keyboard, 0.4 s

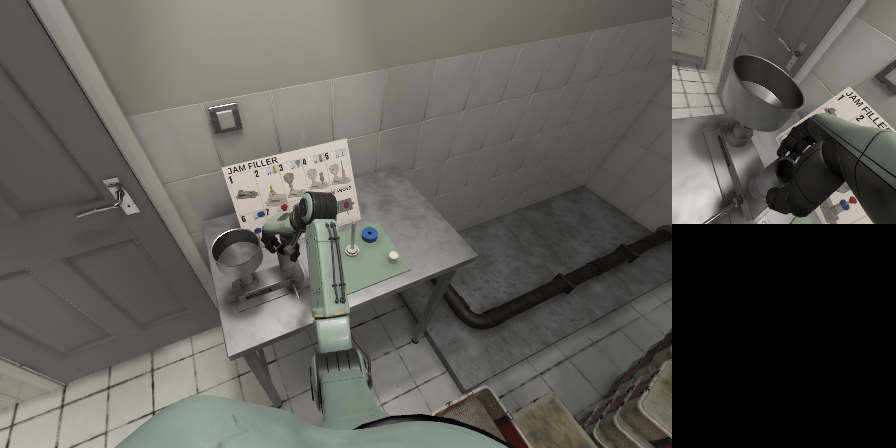R -149 711 535, 1 100 0, -82 0 57, 49, tips 19 22 149, 31 91 150, 8 90 150, -13 49 80. Base. Head 45 48. Camera 853, 0 74 67, 100 0 0

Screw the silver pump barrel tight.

> d1 r1 q26 x1
